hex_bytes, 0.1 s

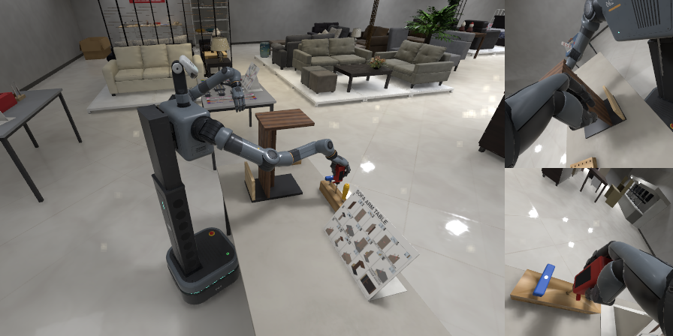R 488 865 1233, 3 100 3, 100 -3 -2, 34, tips 3 23 121, 26 69 124, 6 76 125, -14 67 121. L -103 602 1577, 3 99 -12, -30 12 95, 10, tips 17 -34 123, 25 -60 124, 6 -60 125, -14 -61 120. Base. Camera 1799, -1 56 83, 100 1 0

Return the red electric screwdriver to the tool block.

8007FF81C800800800CE6800800800800800800800800800800800800800800800800800800E49800800800800800800800800800800800800800800800
